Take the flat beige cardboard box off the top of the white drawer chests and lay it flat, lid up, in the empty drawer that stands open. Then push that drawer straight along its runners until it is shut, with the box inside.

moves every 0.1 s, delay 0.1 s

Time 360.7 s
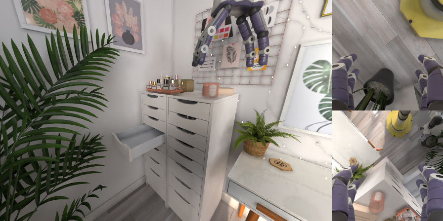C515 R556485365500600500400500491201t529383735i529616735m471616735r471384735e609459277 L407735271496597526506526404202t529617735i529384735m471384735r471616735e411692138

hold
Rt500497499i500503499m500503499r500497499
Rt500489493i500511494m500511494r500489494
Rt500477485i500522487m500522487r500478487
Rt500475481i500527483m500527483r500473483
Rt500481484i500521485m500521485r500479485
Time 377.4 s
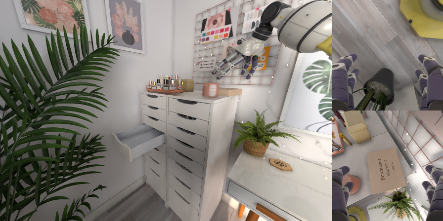C515 R613495456478582554593500538201t529365723i529634723m471634723r471366723e642501320 L407735271496597526506526404202t529617735i529384735m471384735r471616735e411692138

R502502499499492499500
R501502499499496499500
R501501499499498499500
R501501500499499500500
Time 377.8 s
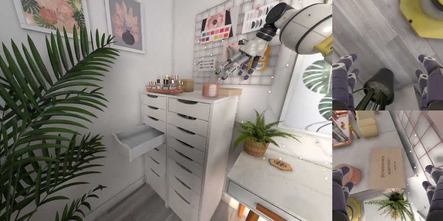C515 R614496455471582549586500551201t529365723i529634723m471634723r471366723e639502323 L407735271496597526506526404202t529617735i529384735m471384735r471616735e411692138

R501501500500498500500
hold
R501501499500499499500
R500500499499498499500
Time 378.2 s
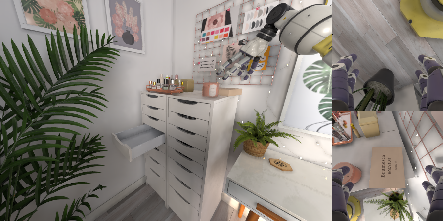C515 R614497455470582548585500553201t529365723i529634723m471634723r471366723e638502323 L407735271496597526506526404202t529617735i529384735m471384735r471616735e411692138

hold
R500501500500498500500
R501501500500499500500
hold
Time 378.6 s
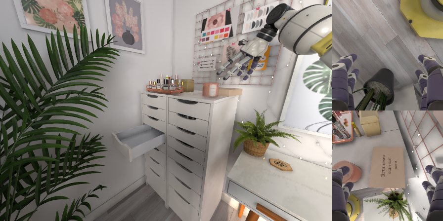C515 R614497455469583546583500556201t529365723i529634723m471634723r471366723e636502324 L407736271496597526506526404202t529617735i529384735m471384735r471616735e411692138

R499500500
hold
hold
hold
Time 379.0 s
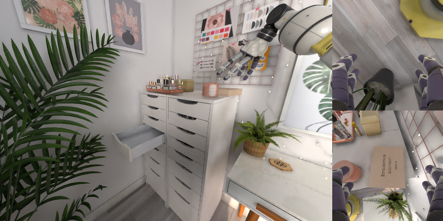C515 R614497455469583546583500556201t529365723i529634723m471634723r471366723e636502324 L407735271496597526506526404202t529617735i529384735m471384735r471616735e411692138

Rt500503501i500498501m500498501r500502501
Rt500508505i500492505m500493505r500507505
Rt500513509i500487509m500487509r500513509
Rt500516510i500485510m500485510r500514510
Rt500511506r500511507
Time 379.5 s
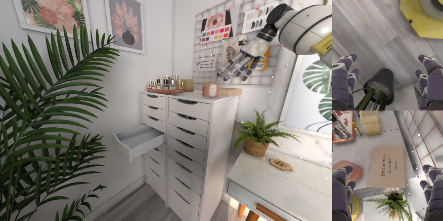C515 R614497455469583546583500556201t529376730i529626729m471626729r471375730e636502324 L407736271496597526506526404202t529617735i529384735m471384735r471616735e411692138

Rt500505502
hold
Rt500499500
R500501500t500504500i500495500m500495500r500505500
R500504500499502499500t500506501i500497501m500497501r500503501
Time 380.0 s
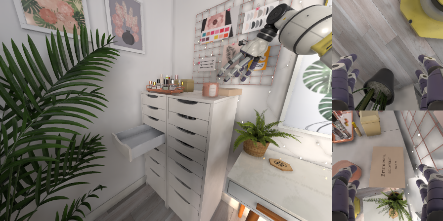C515 R614497455469583546583500556201t529384734i529617734m471617734r471383735e636502324 L407736271496597526506526404202t529617735i529384735m471384735r471616735e411692138

R499509500498504499500t500504501i500494502m500494502r500506502
R499519501496505498500t500503500i500496500m500495500r500504500
R499528501494505496500i500497499m500497499r500508499
R498534502492502495500i500498499m500498499r500501499e493504507
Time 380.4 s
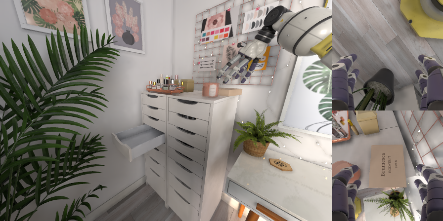C515 R614501455473585545586500551195t529389735i529611736m471610736r471389736e638503324 L407736271496597526506526404202t529617735i529384735m471384735r471616735e411692138

R496536502491498495500t500502499i500497499m500497499r500502499
R496530503492497496500t500503500i500496500m500496500
R498524505495498497500t500502500i500501500m500500499r500499500
R497516504497499498500t500503501i500494501m500494501r500506501
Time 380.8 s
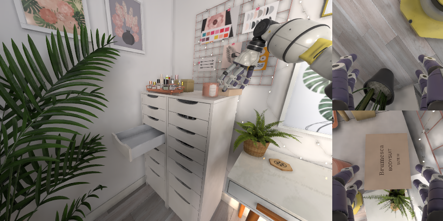C515 R613515455478591536586500551188t529393734i529606735m471606735r471394735e635506328 L407735271496597526506526404202t529617735i529384735m471384735r471616735e411692138

R496511504t500501500i500499500m500499500r500501500
R497507503t500502501i500495501m500495502r500505501
Rt500500499i500502499m500502499r500498499
Rm500502499
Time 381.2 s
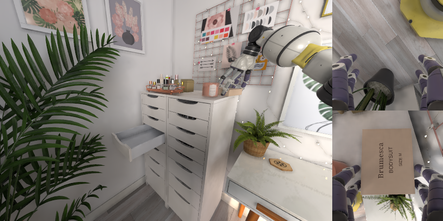C515 R612521457480592533585500552183t529395735i529604735m471603735r471396735e634507330 L407735271496597526506526404202t529617735i529384735m471384735r471616735e411692138

Rt500503499i500497499m500498499r500503499
Rt500512500i500488500m500488500r500511500
Rt500512500i500488500r500512500
Rt500502501i500497501m500497501r500503501
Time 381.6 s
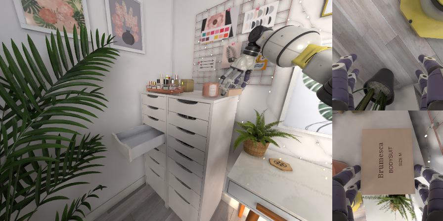C515 R612521457480592533585500552174t529400734i529600735m471600734r471400734e634508330 L407735271496597526506526404202t529617735i529384735m471384735r471616735e411692138

Rt500503502i500494502m500495502r500506502
Rt500507502i500487503m500488503r500512503
Rt500508501
hold
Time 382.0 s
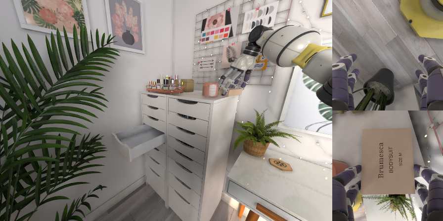C515 R612520457479592533585500552167t529403735i529596735m471595735r471404735e634508330 L407735271496597526506526404202t529617735i529384735m471384735r471616735e411692138

hold
R503494498
R506486496
R508473490501501500500
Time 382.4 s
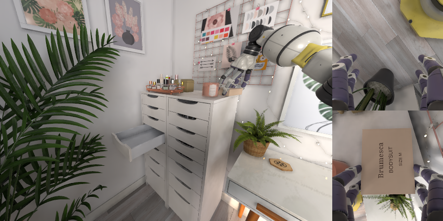C515 R613519456480592533585500552166t529404735i529595735m471594736r471404735e633507330 L407735271496597526506526404202t529617735i529384735m471384735r471616735e411692138

R508464485501502500500
R505457477501504500500
R498455471501504500500
R488458466501504499500
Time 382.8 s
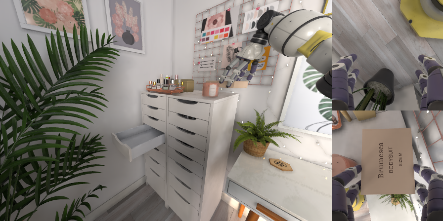C515 R615504449479591535587501549166t529404735i529595735m471594736r471404735e628501327 L407735271496597526506526404202t529617735i529384735m471384735r471616735e411692138

R479463463
R470472463500499500500
R463479463500497501500e517489480
R458486464499495501500
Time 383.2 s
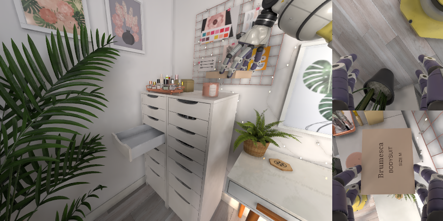C515 R606490434482591537588498547166t529404735i529595735m471594736r471404735e634494318 L407735271496597526506526404202t529617735i529384735m471384735r471616735e411692138

R455490465498494501500
R453495468498493502500
R453499469498493502500
R451501470498492502500
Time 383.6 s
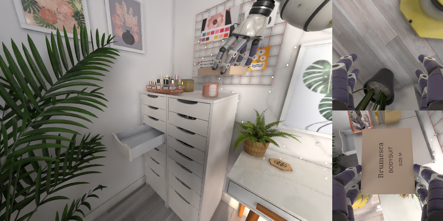C515 R587487420480591536585497552166t529404735i529595735m471594736r471404735e639491312 L407735271496597526506526404202t529617735i529384735m471384735r471616735e411692138

R450503472497492501500e497498499
R450506474497492501500e495497500
R450508475497493502500e495498501
R449512475498493502500
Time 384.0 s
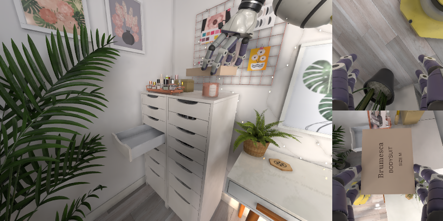C515 R567489409478592533580497560166t529404735i529595735m471594736r471404735e640490311 L407736271496597526506526404202t529617735i529384735m471384735r471616735e411692138

R449515478498492501500
R449518481498493501500
R449520483498493502500e491502508
R449524484498494502500e491502508
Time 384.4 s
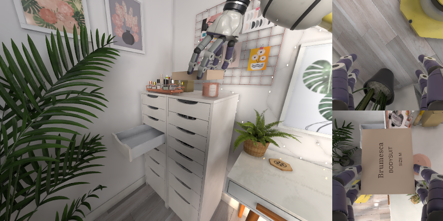C515 R546495400476592531575498566166t529404735i529595735m471594736r471404735e637490312 L407735271496597526506526404202t529617735i529384735m471384735r471616735e411692138

R451526487498494502500e491503510
R451530492499495502500e490505512
R451533496499496502500e488507514
R453535499499496501500e486508515
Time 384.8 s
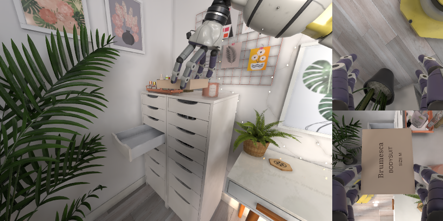C515 R526506395474592528571498571166t529404735i529595735m471594736r471404735e632490316 L407736271496597526506526404202t529617735i529384735m471384735r471616735e411692138

R455536504e485509516
R456538507499497502500e483510517
R457539512e483511517
R460539515500498502500
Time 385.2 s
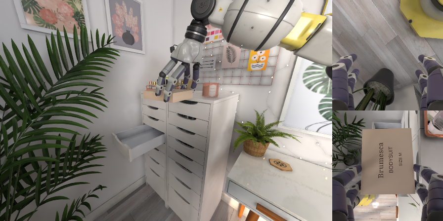C515 R508520396473593527568499573166t529404735i529595735m471594736r471404735e625493322 L407736271496597525506526404202t529617735i529384735m471384735r471616735e411692138

R460540519
R462540522
R464540525
R465538526501500502500e476514517
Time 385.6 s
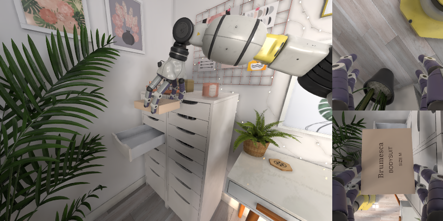C515 R492537404473593526568499574166t529404735i529595735m471594736r471404735e615497329 L407736271496597525506526404202t529617735i529384735m471384735r471616735e411692138

R466538529e474514516
R467539531
R469540533502501501500
R470538533
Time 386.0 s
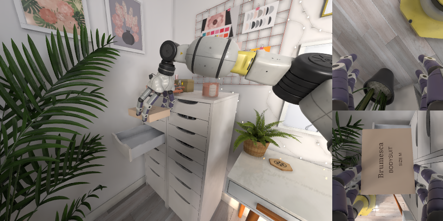C515 R478552416472593525568500574166t529404735i529595735m471594736r471404735e602503336 L407735271496597525506526404202t529617735i529384735m471384735r471616735e411692138

R471537533502501502500
R472539534502502502500
R473540535e469520513
R473539535
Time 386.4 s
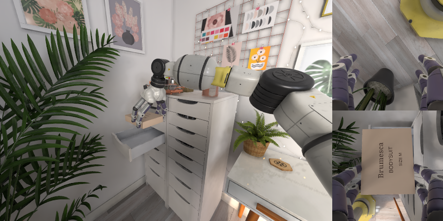C515 R468565427472593525569501572166t529404735i529595735m471594736r471404735e588512343 L407735271496597525506526404202t529617735i529384735m471384735r471616735e411692138

R474539535502501501500
R476541536
R477542535503502501500
R479539531
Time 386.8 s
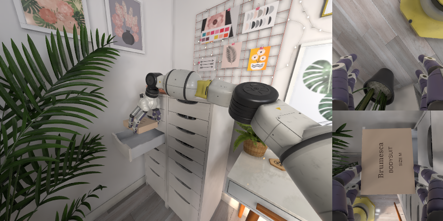C515 R456583443472593525569502572166t529404735i529595735m471594736r471404735e572523348 L407736271496597525506526404202t529617735i529384735m471384735r471616735e411692138

R483535527
R488527520
R492518513
R496509507
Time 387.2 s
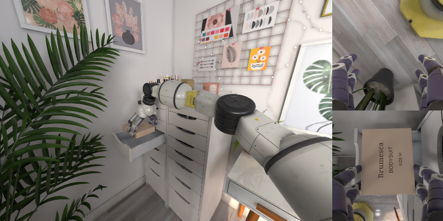C515 R450596452472592526570501571166t529404735i529595735m471594736r471404735e559534350 L407735271496597525506526404202t529617735i529384735m471384735r471616735e411692138

hold
hold
R501499501
hold
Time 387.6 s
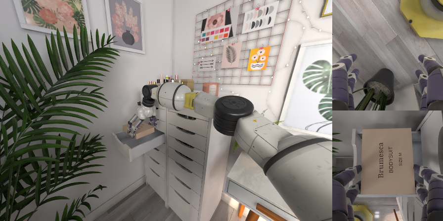C515 R449598453472592528570500571166t529404735i529595735m471594736r471404735e558535350 L407736271496597526506526404202t529617735i529384735m471384735r471616735e411692138

hold
R499506500
R499514500
R500526501500501500500
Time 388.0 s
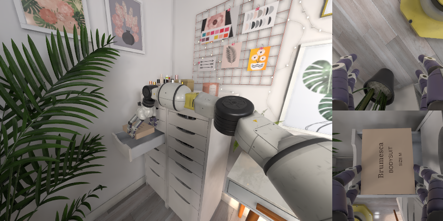C515 R449599454472592528570500571166t529404735i529595735m471594736r471404735e559536351 L407736271496597526506526404202t529617735i529384735m471384735r471616735e411692138

R500534502
R500539501
R500540501e506513506
R500532501
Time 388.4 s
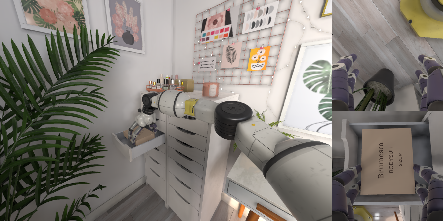C515 R449613454473592528571500570166t529404735i529595735m471594736r471404735e561541353 L407736271496597526506526404202t529617735i529384735m471384735r471616735e411692138

R500524500
R501516500
R501511500500500500500t500505501i500491502m500493501r500508502
R500507500t500502500i500497500m500498500r500503500
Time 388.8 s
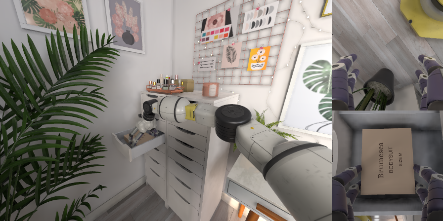C515 R449623454472592528571500570166t529404735i529595735m471594736r471404735e562545354 L407735271496597526506526404202t529617735i529384735m471384735r471616735e411692138

Rt500499500i500501500m500501500r500499500
Rt500497500i500503500m500503500r500497500
Rt500495500i500505500m500505500r500495500
Rt500490500i500511500m500512500r500488500
Rm500514499r500488499
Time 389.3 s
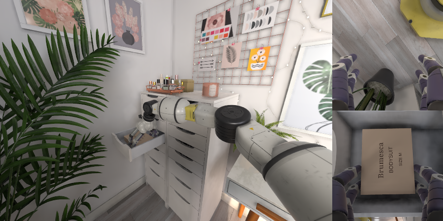C515 R449624454473592528571500570171t529401735i529598735m471597736r471401735e562546354 L407736271496597526506526404202t529617735i529384735m471384735r471616735e411692138

Rm500511499r500489499
Rm500502499
Rm500498500r500501500
Ri500499499r500505500
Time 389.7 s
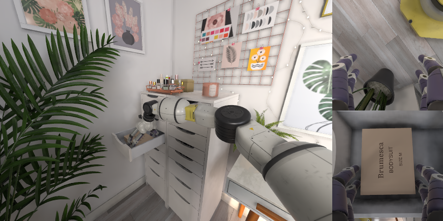C515 R449624454473592528571500570191t529392735i529609735m471611735r471386734e562546354 L407736271496597526506526404202t529617735i529384735m471384735r471616735e411692138

hold
Rr500502500
Ri500501500
hold
R500498500
R500492499t500500499
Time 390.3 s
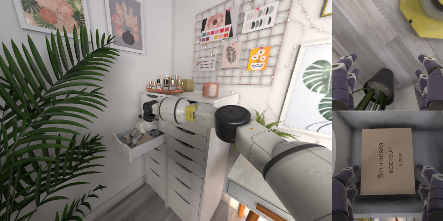C515 R449624454473592528571500570191t529392735i529609734m471609735r471392734e562546354 L407736271496597526506526404202t529617735i529384735m471384735r471616735e411692138

R501484498
R501471495501498500500
R501462493502495499500
R499454488505491498500
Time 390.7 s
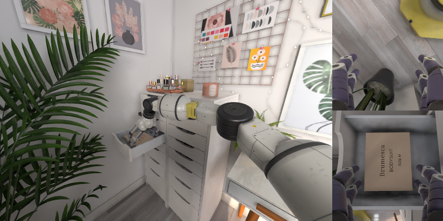C515 R449616453472592529570499572191t529392734i529609734m471609735r471392735e563542354 L407735271496597526506526404202t529617735i529384735m471384735r471616735e411692138

R496454483506488497500
R493459478508485496500
R490466475508484495500e510474491
R488476472509484495500
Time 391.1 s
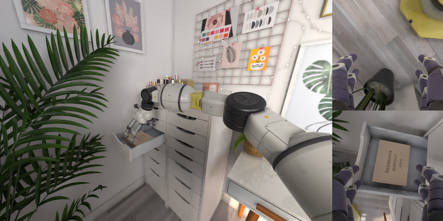C515 R447598446471590533555488582191t529392734i529609734m471609735r471392735e568532351 L407736271496597526506526404202t529617735i529384735m471384735r471616735e411692138

R487481470508485496500
R485486467508485496500
R483490466508485495500
R481494463509485495500
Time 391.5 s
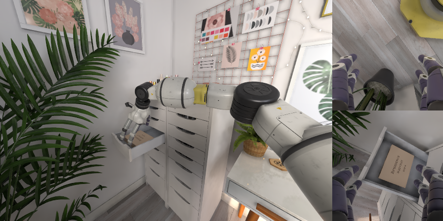C515 R442590434469587539535472589191t529392734i529609734m471609735r471392735e573523348 L407736271496597526506526404202t529617735i529384735m471384735r471616735e411692138

R481497463509485495500
R482502464509486494500
R482506464508486494500e497487492
R481512464509485494500
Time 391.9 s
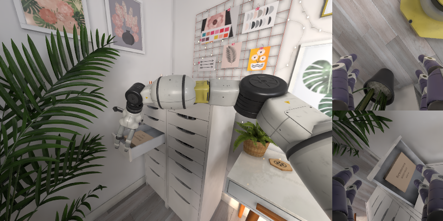C515 R434590419467583545513456589191t529392734i529609734m471609735r471392735e574517345 L407736271496597526506526404202t529617735i529384735m471384735r471616735e411692138

R483515468509486494500
R483522469509486493500
R483526473509487492500
R486533478509487492500
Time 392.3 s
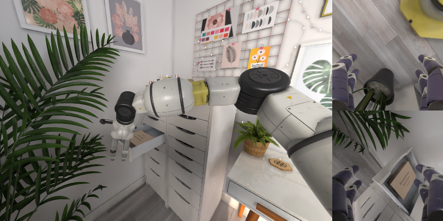C515 R427596406466579551491443582191t529392734i529609734m471609735r471392735e571512342 L407735271496597526506526404202t529617735i529384735m471384735r471616735e411692138

R488539482509487492500
R490545486508487492500e483507501
R492550490508488491500
R494553495508489492500
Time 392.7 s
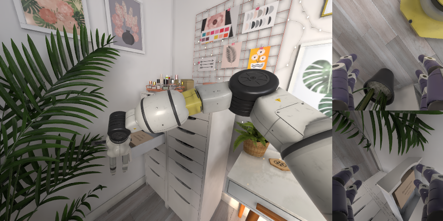C515 R422613399465576555469435569191t529392734i529609734m471609735r471392735e564514342 L407735271496597526506526404202t529617735i529384735m471384735r471616735e411692138

R497554499507490493500
R500550503506492494500
R502541506504495496500
R503529505502497498500
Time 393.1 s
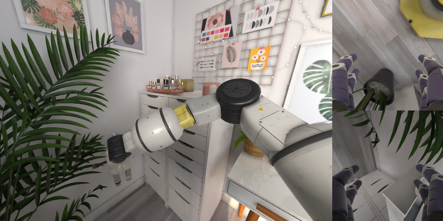C515 R421634399466573559453433557191t529392734i529608735m471609735r471392735e556521344 L407735271496597526506526404202t529617735i529384735m471384735r471616735e411692138

R503520505500498499500e498508503
R503509503e500502501
hold
hold
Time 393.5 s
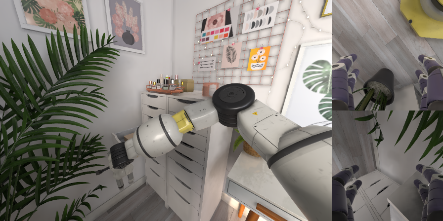C515 R421641401465573559451433555191t529392734i529608735m471609735r471392735e555525345 L407735271496597526506526404202t529617735i529384735m471384735r471616735e411692138

hold
R504500504500500499500
R508499508
R513499512499501499500
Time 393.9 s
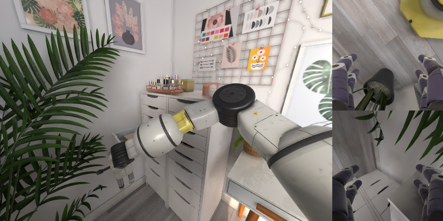C515 R423641402466574559451433555191t529392734i529608735m471609735r471392735e555525345 L407736271496597526506526404202t529617735i529384735m471384735r471616735e411692138

R516499514498501498500
R521498519498502498500
R526497524497503497500m500499500
R532496530496504496500
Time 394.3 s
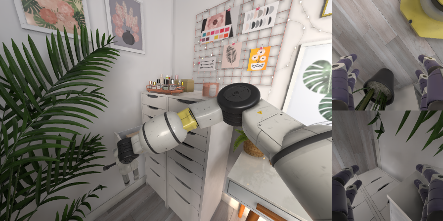C515 R429641408468576557449435557191t529392734i529608735m471609735r471392735e560525346 L407736271496597526506526404202t529617735i529384735m471384735r471616735e411692138

R536495533495505495500
R540494537494506495500m500499500
R541493538493507494500
R541493539494507493500
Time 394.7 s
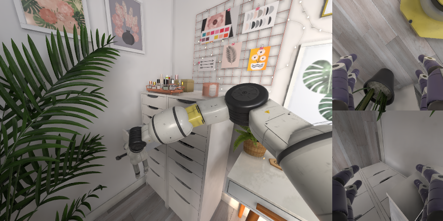C515 R444639420477581553447443563191t529392734i529608735m471609734r471392735e568525348 L407736271496597526506526404202t529617735i529384735m471384735r471616735e411692138

R541493539494507493500m500498500e508504503
R540494538495507494500
R539493538495507494500
R537495535496507494500m500498501
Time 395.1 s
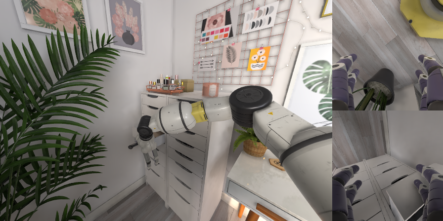C515 R460636435488587548446454570191t529392734i529608735m471609734r471392735e573527350 L407736271496597526506526404202t529617735i529384735m471384735r471616735e411692138

R534495533497506495500
R528497528499505496500
R523498523499504497500
R517499516500504498500m500497501
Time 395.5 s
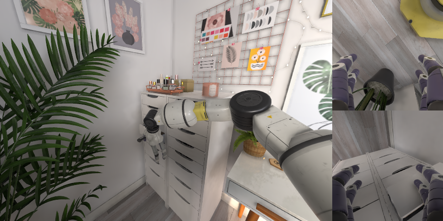C515 R473635447496590544446461575191t529392734i529608735m471609734r471392735e575531352 L407735271496597526506526404202t529617735i529384735m471384735r471616735e411692138

R512499512
R509500509
R507500507
R506500506
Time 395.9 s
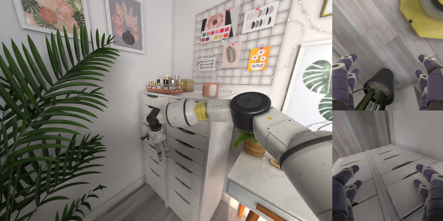C515 R478634452498590544447462576191t529392734i529608735m471608735r471392735e576533352 L407736271496597526506526404202t529617735i529384735m471384735r471616735e411692138

R506500505e500497499
R506500506
R506500506
R506500506
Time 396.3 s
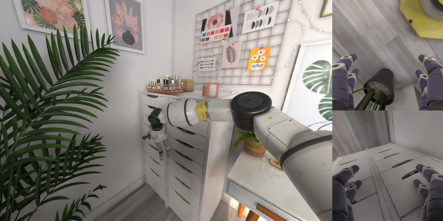C515 R480634454498590544447462576191t529392734i529608735m471607735r471392735e577532353 L407736271496597526506526404202t529617735i529384735m471384735r471616735e411692138

R505500505m500500501
R504500504m500501500
hold
Rm500503499
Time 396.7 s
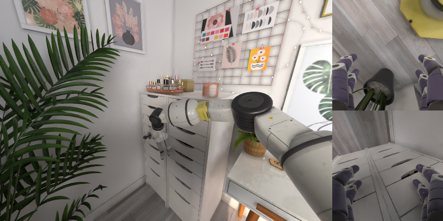C515 R481634455498590544446462575191t529392734i529608735m471605736r471392735e578533353 L407736271496597526506526404202t529617735i529384735m471384735r471616735e411692138

R503501503499503500500
Rm500504499
Rm500505499
R502501502
R498500498m500506498
R493498493
